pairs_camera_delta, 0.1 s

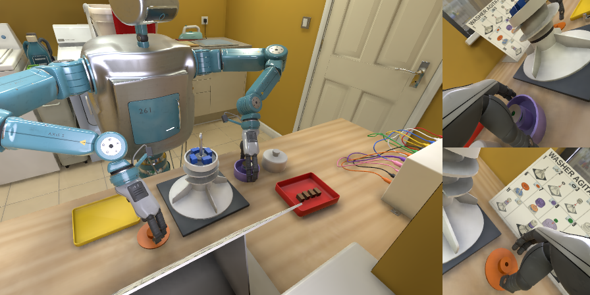R -179 201 567, -5 83 55, 67 44 -60, 57, tips 15 11 124, 24 82 126, 6 83 125. L 90 72 794, -5 83 56, -16 -56 81, 96, tips 15 12 123, 21 -106 124, 4 -106 125. Base. Camera 1328, 4 -83 -56

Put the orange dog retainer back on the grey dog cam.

R: position x=+1 y=+10 z=+9 grip=-4 thumb thumb_x=+1 thumb_y=+7 thumb_z=+0 index index_x=-1 index_y=-2 index_z=+0 middle middle_x=+0 middle_y=-2 middle_z=+0 | L: position x=+0 y=+6 z=+4 rotation rx=-0.1 ry=+0.0 rz=+0.0 thumb thumb_x=+0 thumb_y=+0 thumb_z=+0 index index_x=+0 index_y=+0 index_z=+0 middle middle_x=+0 middle_y=+0 middle_z=+0 | base forward=+0 left=+0 turn_left=+0.0
